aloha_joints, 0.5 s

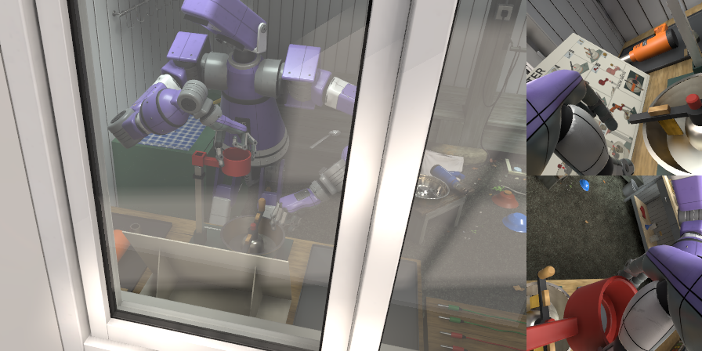R joints 84 21 -51 112 96 -87 -56, 363 61 334, 27 25 -93, -70 72 -1, 76, tips 16 2 124, 24 94 125, 6 93 125, -10 43 56. L joints 72 78 -74 111 116 -33 -51, 428 221 173, 13 -22 -97, -49 84 -26, 23, tips 15 -20 124, 15 -73 125, 7 -44 74, -10 -40 66. Torso joints 493. Base. Camera 1659 399 1087, -84 -17 -51, -22 97 5
[1.258, 1.356, -1.295, 1.939, 2.020, -0.568, -0.895, 0.24, 0.015, -0.020, 0.124, 0.015, -0.073, 0.125, 0.007, -0.044, 0.074, -0.010, -0.040, 0.066, 1.461, 0.365, -0.883, 1.962, 1.676, -1.522, -0.984, 0.79, 0.016, 0.002, 0.124, 0.024, 0.094, 0.125, 0.006, 0.093, 0.125, -0.010, 0.043, 0.056, 0.493, 0.000, 0.000, 0.000]

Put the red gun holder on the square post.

[1.258, 1.356, -1.295, 1.939, 2.020, -0.567, -0.895, 0.25, 0.015, -0.020, 0.124, 0.015, -0.074, 0.125, 0.007, -0.044, 0.075, -0.010, -0.040, 0.066, 1.435, 0.373, -0.897, 1.968, 1.655, -1.509, -1.000, 0.64, 0.016, 0.033, 0.122, 0.023, 0.077, 0.125, 0.006, 0.079, 0.124, -0.010, 0.043, 0.056, 0.493, 0.000, 0.000, 0.000]
